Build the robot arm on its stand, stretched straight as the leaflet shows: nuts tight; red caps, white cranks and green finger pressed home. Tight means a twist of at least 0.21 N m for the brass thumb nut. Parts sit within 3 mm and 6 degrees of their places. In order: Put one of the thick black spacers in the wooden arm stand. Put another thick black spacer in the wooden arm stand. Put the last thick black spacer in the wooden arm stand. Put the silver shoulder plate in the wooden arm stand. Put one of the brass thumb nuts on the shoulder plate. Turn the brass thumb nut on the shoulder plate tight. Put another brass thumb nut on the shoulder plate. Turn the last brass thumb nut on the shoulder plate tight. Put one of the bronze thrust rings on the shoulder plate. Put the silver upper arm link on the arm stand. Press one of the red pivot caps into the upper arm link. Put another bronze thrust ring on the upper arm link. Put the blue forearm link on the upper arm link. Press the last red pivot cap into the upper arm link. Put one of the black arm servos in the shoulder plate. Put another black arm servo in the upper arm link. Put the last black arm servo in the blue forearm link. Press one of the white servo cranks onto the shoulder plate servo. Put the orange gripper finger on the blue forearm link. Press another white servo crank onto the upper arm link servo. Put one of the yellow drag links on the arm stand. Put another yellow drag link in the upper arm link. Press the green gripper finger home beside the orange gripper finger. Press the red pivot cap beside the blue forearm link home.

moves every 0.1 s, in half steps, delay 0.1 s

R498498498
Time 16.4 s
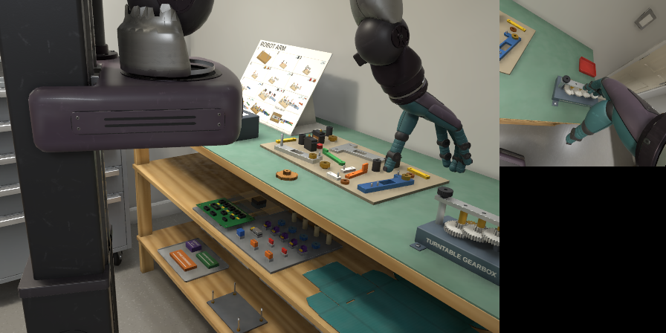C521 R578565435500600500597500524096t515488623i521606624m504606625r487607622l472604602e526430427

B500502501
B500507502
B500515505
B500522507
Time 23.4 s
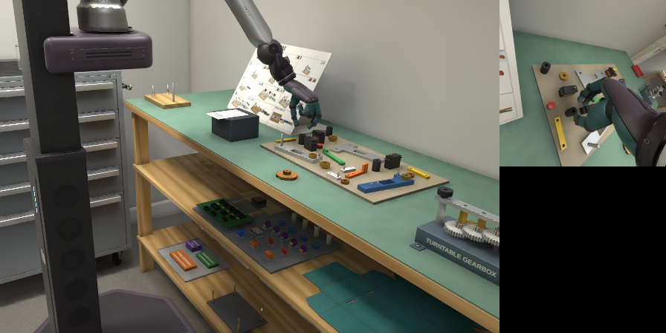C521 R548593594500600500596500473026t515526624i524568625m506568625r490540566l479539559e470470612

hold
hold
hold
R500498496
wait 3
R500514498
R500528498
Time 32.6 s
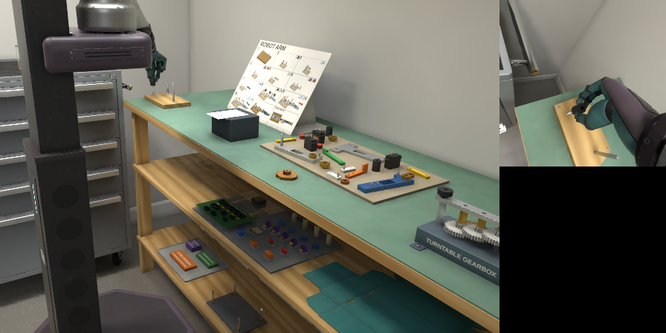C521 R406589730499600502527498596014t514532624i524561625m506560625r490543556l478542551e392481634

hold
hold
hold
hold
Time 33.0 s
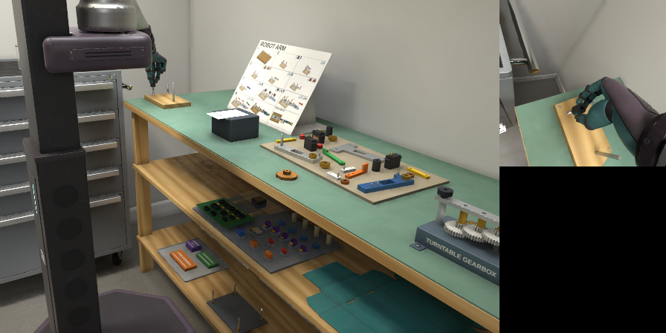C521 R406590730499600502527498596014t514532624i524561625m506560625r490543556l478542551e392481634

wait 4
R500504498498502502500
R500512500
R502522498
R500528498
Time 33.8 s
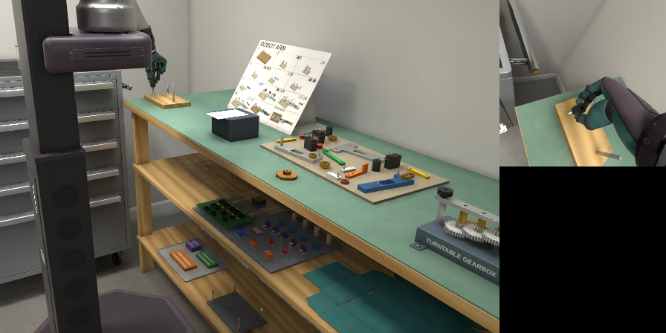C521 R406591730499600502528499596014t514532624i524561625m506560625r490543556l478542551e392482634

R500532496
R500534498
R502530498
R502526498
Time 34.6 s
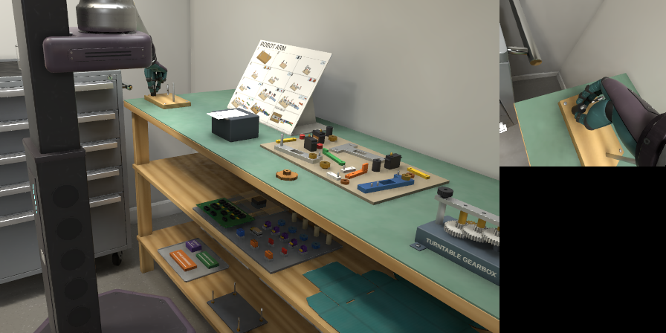C521 R406600730499600501528499596014t514532624i524561625m506560625r490543556l478542551e393490636

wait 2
Rt503511497
hold
R500500496
hold
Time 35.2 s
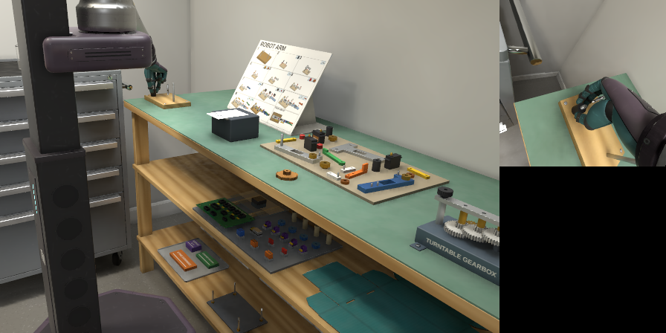C521 R406600730499600502528499596014t515532624i524561625m506560625r490543556l478542551e393490636

hold
Rt501505499i499496499m500499500
R500500498t499500500i500499500m500500501
Rt500498500i500502500m500502500
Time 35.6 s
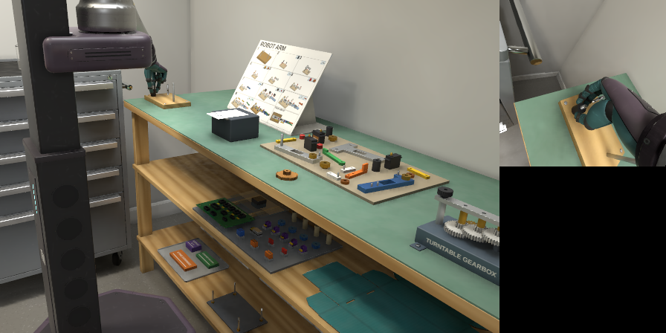C521 R406600730499600502528499596014t515532624i524561625m506560625r490543556l478542551e393490636

Rt500496500i500504500m500504500
Rt501495500i500506500m500507499r500499502l500499501
Ri500505500m500506500r500497503l500500503
Rt500498500r500499505l500499503
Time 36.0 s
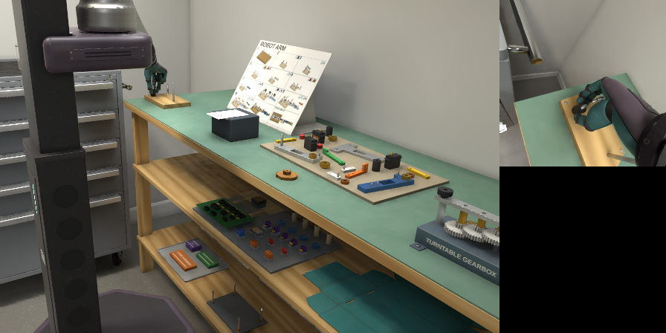C521 R406601730499600501528499596022t515528624i524565625m506564625r490543556l478542551e393490636

Rr500499503l501498506
Rr500500502
Rr500501504l500500503
R500488496r500500504l500500502
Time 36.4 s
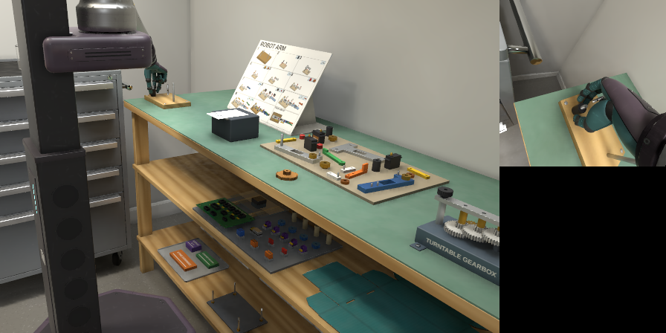C521 R406601730499600502528499596027t515526624i524568625m506568625r490541561l479539557e393490636

R500472496r500500503
R500444496
R500410498r500499501
R503382494
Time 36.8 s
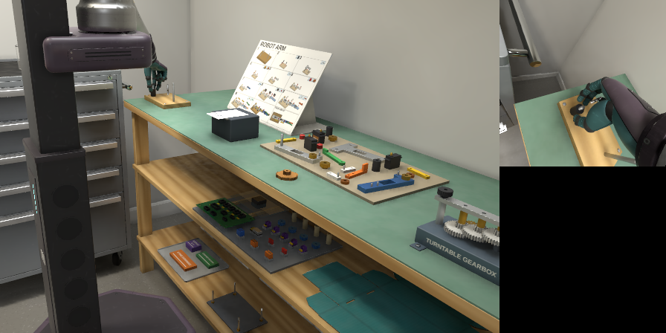C521 R406597730498600502528499596027t515525624i524568625m506568625r490541565l478539559e393487635

R509364487500502500500r500499501l501500501
R525370469498508500500r500500501
R548388446498516500500
R571420423498522500500
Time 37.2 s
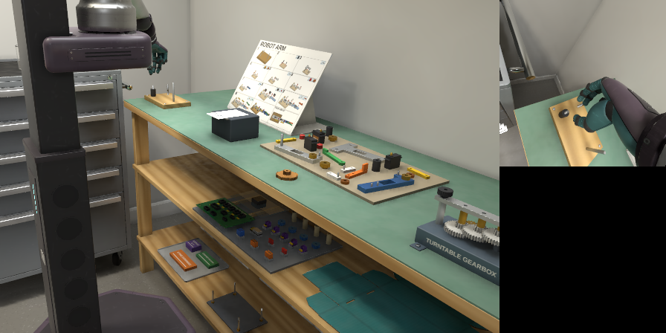C521 R408578728499600502529499596027t515526624i524568625m506568625r490540566l479539560e393471631

R589452405498526500500
R598476396498528500500
R604490393500530500500
R604496391500532500500
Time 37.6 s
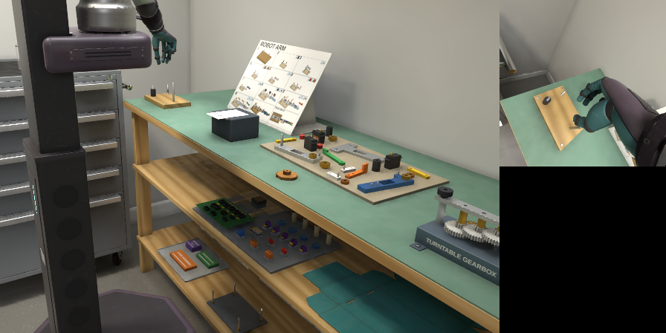C521 R421567715498600501541499591027t515526624i524568625m506568625r490540566l479539560e394457624

R606498391500532500500
R604498391498532498500
R604498391498530498500
R604498391498530500500
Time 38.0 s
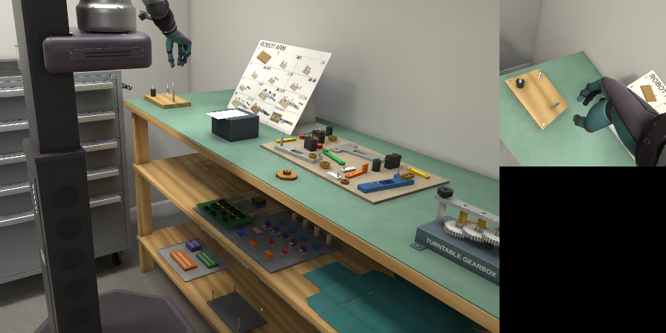C521 R438567698499600502557499582027t515526624i524568625m506568625r490540566l479539560e396450621

R606498391498530500500
R606498391500532500500
R604498391500532500500
R602498389500532500500
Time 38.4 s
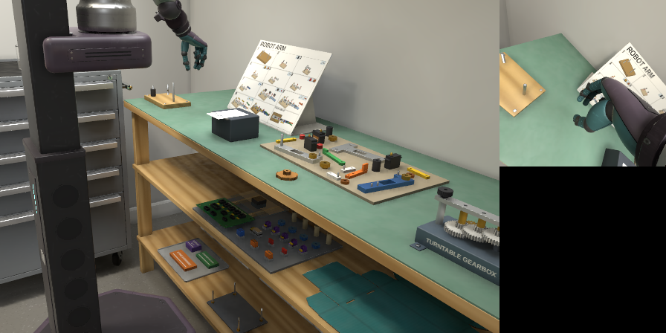C521 R455567681499600501570500571027t515526624i524568625m506568625r490540566l479539560e402445618

R602498391498530500500
R604500389498530500500
R604498391498530500500
R604500389500532498500
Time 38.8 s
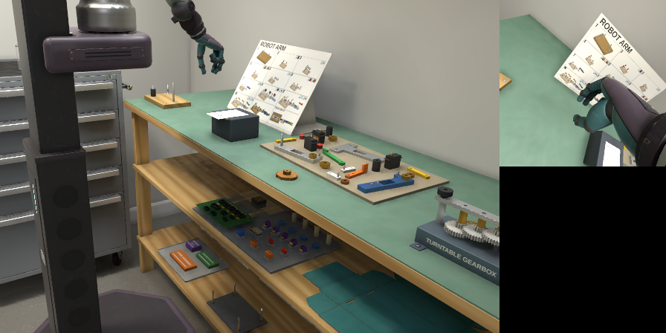C521 R472567663499600501581500558027t515526624i524568625m506568625r490540566l479539560e412442616

R604498391500532498500
R602498391500532500500
R604498391500530500500
R604500391498530500500
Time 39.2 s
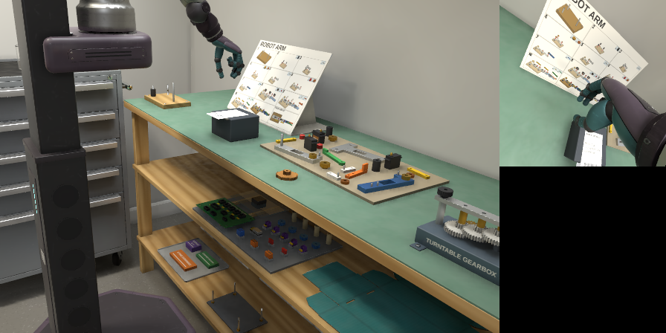C521 R489567646499600501590500543027t515526624i524568625m506568625r490540566l479539560e423440614

R604500389498530500500
R604498391500532500500
R604498391500532498500
R604498391500532498500
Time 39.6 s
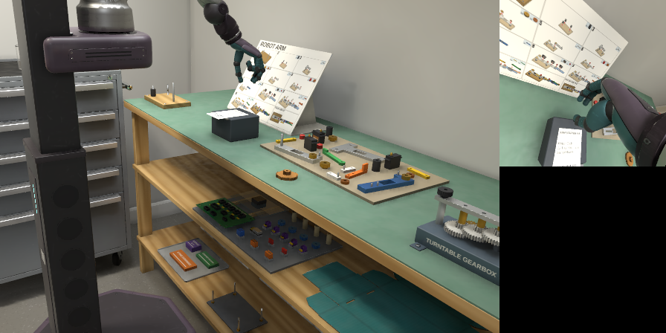C521 R506567629499600501596501527027t515526624i524568625m506568625r490540566l479539560e437439610

R602498391500530500500
R602498391500530500500
R604498389500530500500
R604498389498532498500
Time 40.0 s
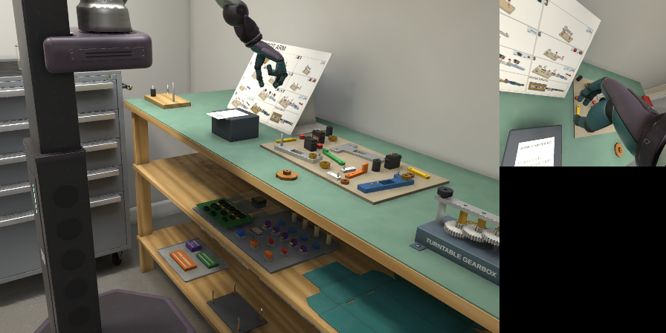C521 R523567612499600501600501509027t515526624i524568625m506568625r490540566l479539560e450440604

R604498389498532500500
R604498391500532498500
R604500391500532500500
R604500391500532498500
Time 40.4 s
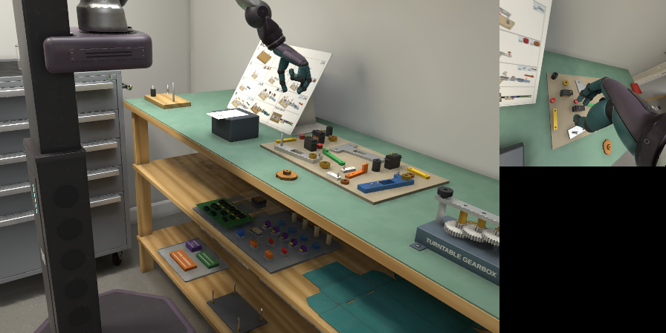C521 R540567594499600500600501492027t515526624i524568625m506568625r490540566l479539560e462443598

R604498391500530498500
R602498391500530498500
R602498391500530500500
R602498391500532500500
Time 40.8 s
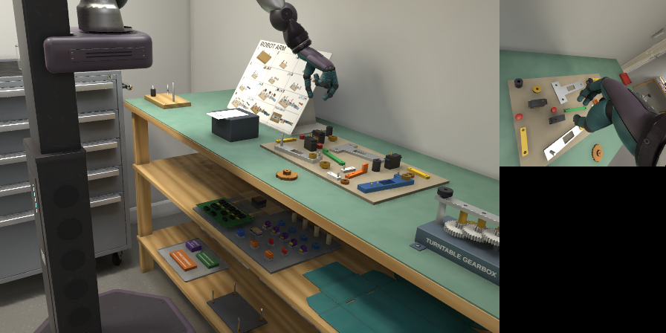C521 R557567577500600501597500474027t515526624i524568625m506568625r490540566l479539560e473449591

R604498391500532500500e564556458
R602498391500532498500e563562456
R602500391498530498500
R598514396498530498500
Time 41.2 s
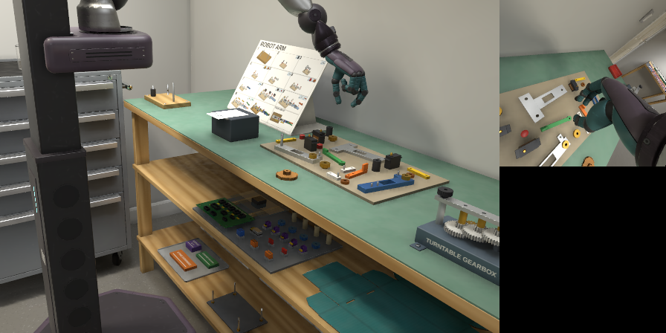C521 R574567560499600501591501458027t515526624i524568625m506568625r490540566l479539560e483457584

R591538405500528498500
R571572423500522498500
R546604448500514498500
R523618473
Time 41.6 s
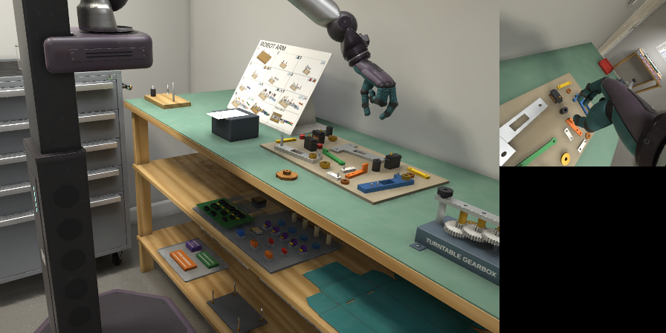C521 R590572544500600500583500444027t515526624i524568625m506568625r490540566l479539560e494472577

R507612489
R500584496
R496548500
hold
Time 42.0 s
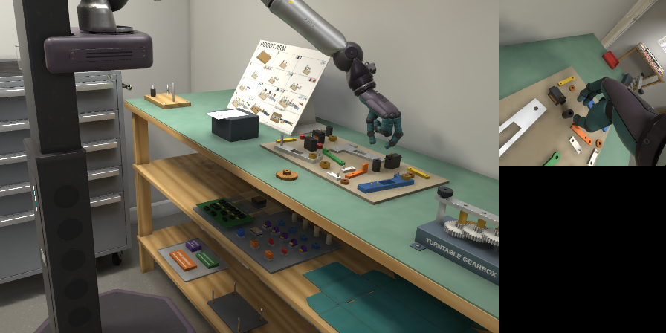C521 R593590540500600500581500441027t515526624i524568625m506568625r490540566l479539560e498488575

hold
R498500500
hold
R498502500
R496512500
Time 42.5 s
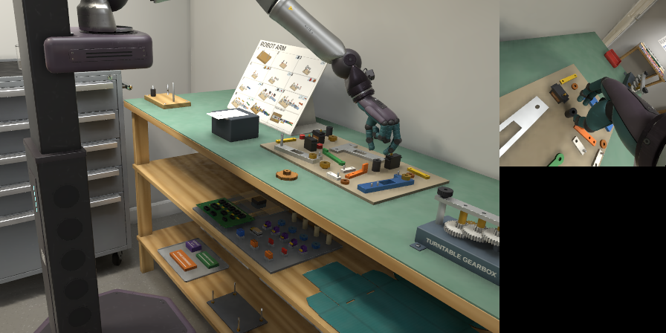C521 R593593540500600500581500442027t515526624i524568625m506568625r490540566l479539560e499490575

R496526500
R496536500
R496538500
R498536500
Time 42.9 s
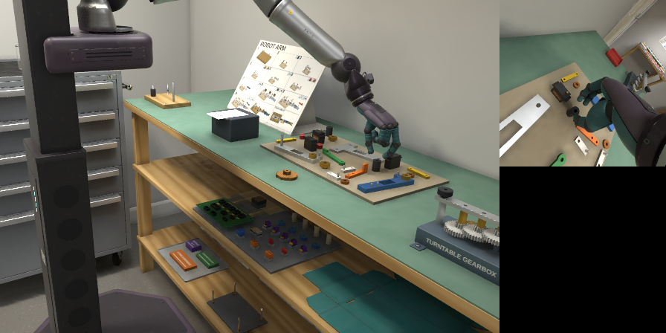C521 R592596540500600500581500442027t515526624i524568625m506568625r490540566l479539560e499493575

R496532498
R498522498
hold
hold
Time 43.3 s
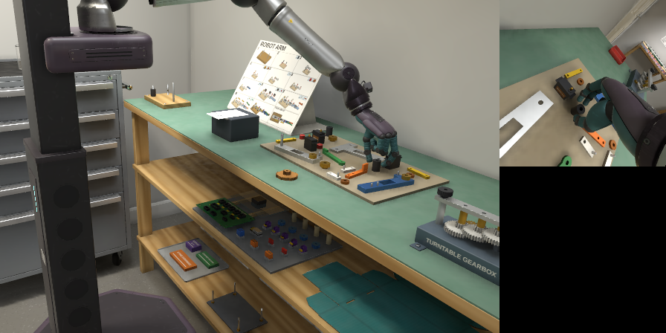C521 R592602540500600500581500442027t515526624i524568625m506568625r490540566l479539560e499498574

hold
R498498500
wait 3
R496496502
hold
hold
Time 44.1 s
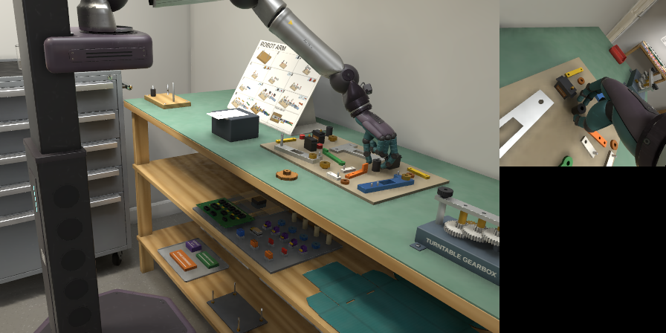C521 R592603541500600500581500442027t515526624i524568625m506568625r490540566l479539560e499499574

R498498502
hold
R498498500
hold
Rt500505500i500496500m500495500
hold
Rt500505500i500496500m500495500
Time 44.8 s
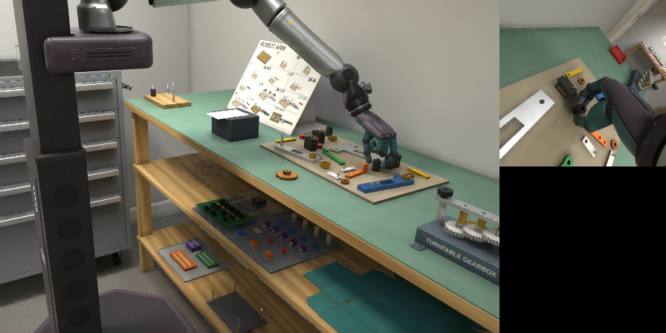C521 R592602541500600500581500442026t515526624i524567625m506567625r490540566l479539560e499498575

Rt500504500i500496500m500495500
Rt500505500i500496500m500495500
Rt499500500i500495500m501500500
Rt500500499i500495500
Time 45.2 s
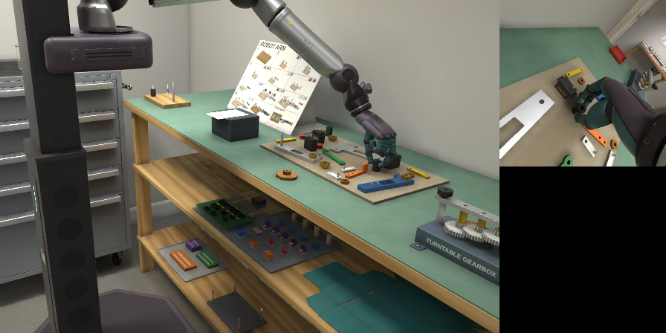C521 R592602541500600500581500442016t515531625i524562625m506562626r490540566l479539560e499498575

Rt500506498i499499499m500496498l500500499
Rt501511497i499499499m499494498r500500498l500500498
Rt501512497i499499499r500500497l500500497
Rt501510498i499497499r500500497
